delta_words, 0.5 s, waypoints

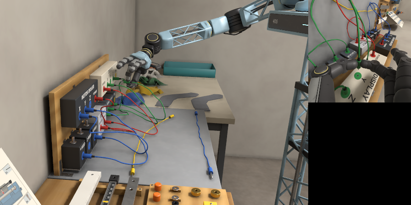R -105 347 1400, -38 53 -76, -5 -83 -56, 5, tips 0 -17 158, 30 91 178, 0 11 161, -30 92 178. Base. Camera 529, 1 30 95, 100 -4 0

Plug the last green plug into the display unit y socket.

R left 38 away 4 tipaway 1 ccw 1 tipright 2 close 5t500511493i500503499m500479486r500502498 B500500500
